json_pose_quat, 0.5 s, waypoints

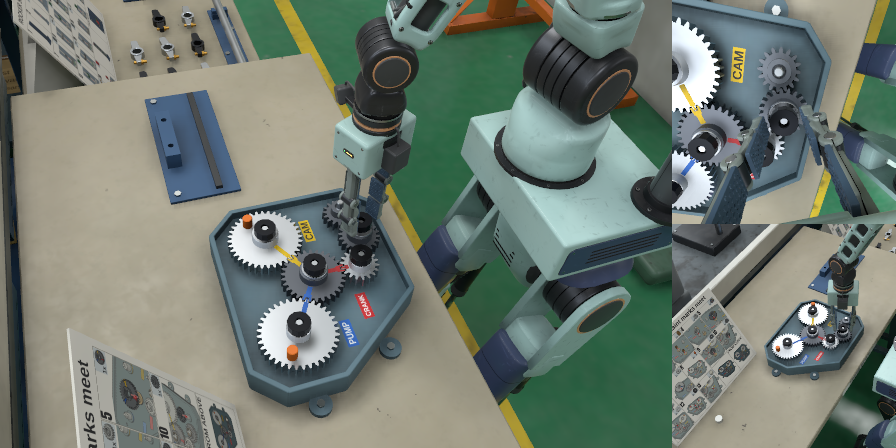R 298 -32 101, 0 -1 -100, -91 -42 0, 40. Base. Camera 605 551 828, -27 -60 -75, -94 34 7
{"arm": {"position": [0.298, -0.032, 0.101], "rotation": [0.003, 0.842, -0.540, 0.001], "gripper": 0.040}, "base": [0.000, 0.000, 0.000]}

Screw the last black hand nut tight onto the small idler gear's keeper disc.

{"arm": {"rotation": [0.002, 0.842, -0.540, 0.002], "gripper": 0.018}}
